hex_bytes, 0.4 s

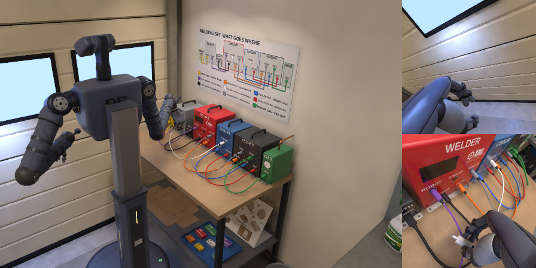R -138 966 2066, -23 93 28, 81 34 -48, 11, tips 15 34 124, 23 60 125, 6 60 124, -10 42 56, -22 41 51. L -757 952 1571, -2 98 19, 93 9 -34, 23, tips 15 -28 124, 23 -66 125, 6 -66 125, -10 -40 66, -21 -39 59. Base. Camera 1938, 1 44 90, 100 -3 0

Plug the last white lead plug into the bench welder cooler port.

90AC52762884919B07FFF800800800800800800800800800800800800800800800800800800800800800C09800800800800800800800800800800800800800800800800800800
